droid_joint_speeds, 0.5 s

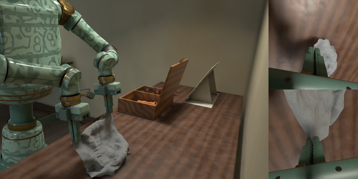R joints 64 30 -94 99 79 -89 11, 425 -118 124, 16 -1 -99, 99 -1 16, 3. L joints 44 33 -69 108 77 -108 11, 401 131 142, 17 -1 -99, 99 1 17, 2. Torso joints 483. Base. Camera 903 -681 516, -41 87 -28, 89 45 7

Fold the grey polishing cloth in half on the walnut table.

[-0.19, 0.01, -0.09, 0.06, -0.18, 0.08, 0.09, 0.96, -0.24, 0.04, -0.11, 0.05, -0.26, 0.17, 0.02, 0.99, 0.000, 0.000, 0.000, 0.000]
